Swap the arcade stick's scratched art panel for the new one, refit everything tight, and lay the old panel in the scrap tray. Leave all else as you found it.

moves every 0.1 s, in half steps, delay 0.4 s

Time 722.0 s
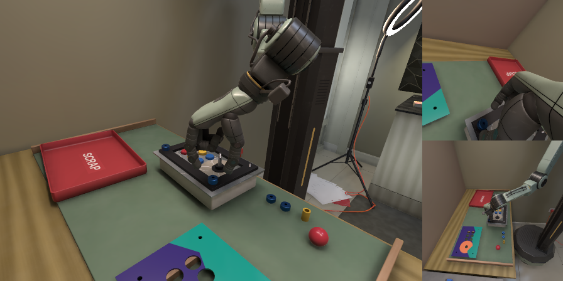C524 R503560358500600500403500526029t519523648i520590650m508552589r486548579e543498439

R502518500502530500500t500503500i500494500
R500510502500514500500t500503500
Rt500504500i500494500
Ri501494500
Rt500504500i501494500
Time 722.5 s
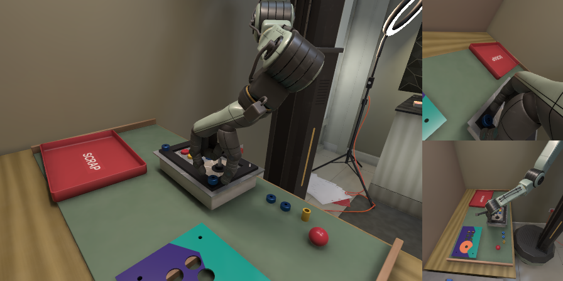C524 R504566357500600500423500563021t519528648i520584650m508552589r486548579e541487424

Rt500504500i501494500
Rt500504500i500494500
Rt500504500i500499500
Rt500504500
Rt500504500
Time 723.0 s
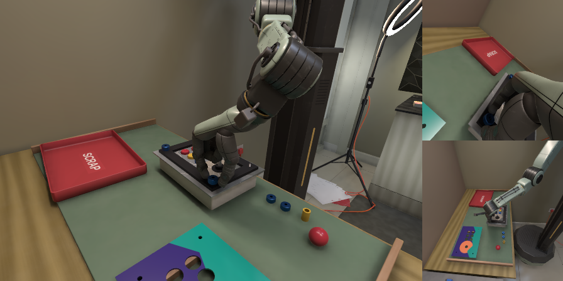C524 R503567358500600500424500565013t519532649i521576650m508552589r486548579e541487423

Rt500499500i500497499
Rt500505499i501490498m500500499r500500499
Rt501512496i502484495m500500496r500500496
Rt501517495i503480494
Rt502517495m500500496r500500496
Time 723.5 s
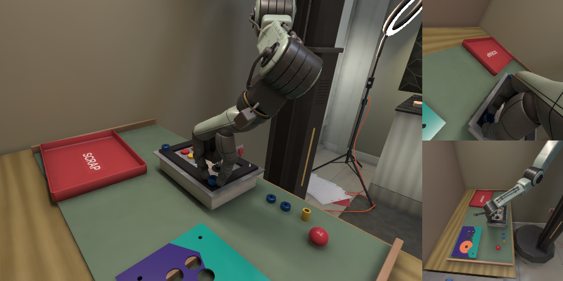C524 R503567358500600500424500564008t520537649i521575651m508553589r486548579e541487423

Rt502517495i503481494m500500496r500500497
Rr500500497
Rm500500496r500501497
Ri503481493m500500496r500501497
hold
